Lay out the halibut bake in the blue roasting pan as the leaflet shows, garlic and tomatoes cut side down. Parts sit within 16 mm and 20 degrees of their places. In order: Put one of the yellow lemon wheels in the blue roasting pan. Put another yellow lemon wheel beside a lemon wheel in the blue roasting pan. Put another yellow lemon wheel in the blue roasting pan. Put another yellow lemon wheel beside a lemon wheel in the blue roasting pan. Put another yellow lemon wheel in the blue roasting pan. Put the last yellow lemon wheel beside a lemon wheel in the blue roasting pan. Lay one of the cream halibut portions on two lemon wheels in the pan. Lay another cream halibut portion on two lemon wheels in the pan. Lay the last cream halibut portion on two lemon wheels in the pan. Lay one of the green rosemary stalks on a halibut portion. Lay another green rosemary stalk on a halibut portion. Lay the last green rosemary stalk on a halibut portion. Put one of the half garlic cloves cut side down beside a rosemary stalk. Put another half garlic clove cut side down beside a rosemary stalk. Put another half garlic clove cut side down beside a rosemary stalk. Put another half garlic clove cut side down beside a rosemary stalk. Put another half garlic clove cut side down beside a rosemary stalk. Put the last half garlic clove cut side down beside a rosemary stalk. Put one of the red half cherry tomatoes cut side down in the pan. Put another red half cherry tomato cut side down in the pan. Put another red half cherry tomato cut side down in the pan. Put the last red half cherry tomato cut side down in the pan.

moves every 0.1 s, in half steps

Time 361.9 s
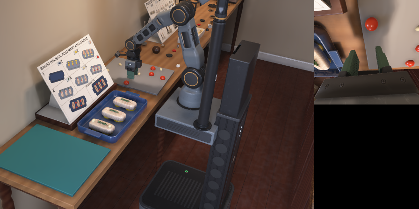C534 R481753700500600499529501596041e538648669

R517502611501496498500
R518504612501496498500
R517510611502496501500
R516518604502496501500
R512534575
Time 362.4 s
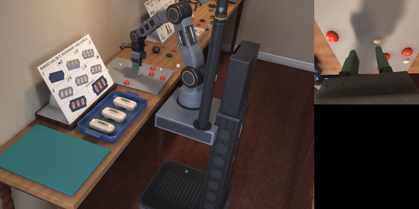C534 R486755727500600499525501597041e534652682

R506544543503498499500
R502532519
hold
R499500502500500500500
hold
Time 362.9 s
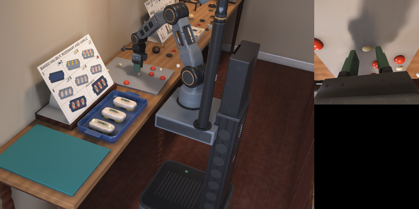C534 R487761733500600500524500597041e532656687

hold
R500524500
R500544500
R500546500
R500530500
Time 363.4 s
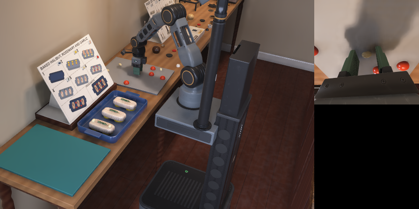C534 R486767733500600500524500597041e529658690

R503514499
hold
R500500500
R500500500500498500480
hold
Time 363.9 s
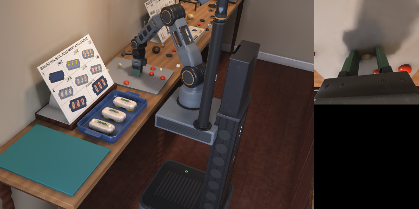C534 R487769733500600500524500597041e528659690

R500500500500500500500
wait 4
R500500500500500500496
hold
hold
R500470500
